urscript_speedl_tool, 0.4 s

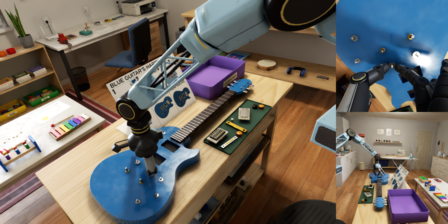R -140 624 556, 0 100 1, -31 -1 95, 14, tips 0 -20 176, 30 124 157, 0 17 178, -30 118 163. Camera 698, -7 57 82, 99 12 0

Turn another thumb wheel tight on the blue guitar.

speedl(in_tool([0.001, 0.001, -0.001, 0.00, 0.01, -1.80]), a=5)
rq_move(255)
set_thumb([0.000, 0.015, -0.006])
set_index([0.000, -0.006, 0.005])
set_middle([0.000, -0.023, -0.011])
set_ring([0.000, -0.005, 0.003])
